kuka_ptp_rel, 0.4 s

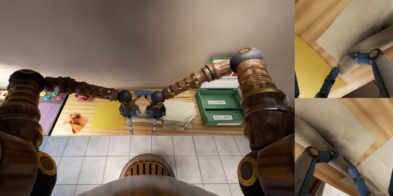R joints 27 86 -128 120 -121 61 21, 489 -59 59, 9 0 -100, -11 -99 -1, 40, tips 0 -30 179, 146 0 158, 0 30 179, -146 0 158. L joints 42 79 -124 123 -125 69 8, 493 127 58, 9 0 -100, 10 -99 1, 40, tips 0 30 179, 146 0 158, 0 -29 179, -146 0 157. Torso joints 459. Base. Head 0 56. Camera 109 0 871, 55 0 -83, 0 -100 0

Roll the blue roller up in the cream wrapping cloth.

R: PTP_REL {A1 0.17, A2 -0.67, A3 -0.60, A4 2.84, A5 -2.34, A6 1.51, A7 3.12}
R: GRIP(40.7)
L: PTP_REL {A1 0.61, A2 -0.48, A3 -1.27, A4 2.90, A5 -2.20, A6 1.14, A7 2.66}
L: GRIP(40.0)
